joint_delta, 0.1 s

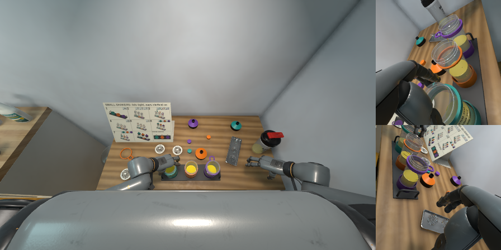R joints -41 96 -30 119 19 10 21, 262 -362 983, 1 0 -100, 64 77 1, 96, tips 17 -10 123, 29 103 124, 6 103 124, -13 40 66. L joints -12 55 -58 125 10 -35 9, 282 101 944, 1 1 -100, -53 85 0, 95, tips 17 9 123, 29 -102 125, 6 -103 125, -13 -40 67. Torso joints 910. Base. Head 0 58. Camera 119 0 1650, 53 0 -85, 0 -100 0

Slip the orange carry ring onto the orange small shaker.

Rt499500500i500501500m500501500r500500500 L500505502510501495502499t500500500i500498500m500500500r500500500 B500500500
